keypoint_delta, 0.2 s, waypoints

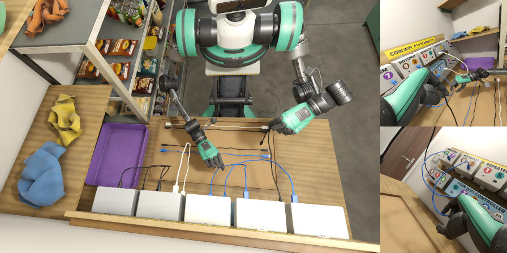R 11 909 213, 34 75 -57, 38 -66 -65, 15, tips 15 26 124, 15 68 125, 6 44 74, -10 40 66, -21 39 60. L 195 685 304, -51 86 9, 70 35 63, 0, tips 6 -49 121, 18 -42 122, 6 -45 63, -10 -43 56, -22 -42 51. Base. Camera 1034, -13 90 41, 99 14 0

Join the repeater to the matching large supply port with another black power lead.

R495481513498505504502499498t500499500i500501500m500500500r500500499l500500500 L500501501502501502496498496t510495499i500501499m500501501r500500500l501502501 B500500500
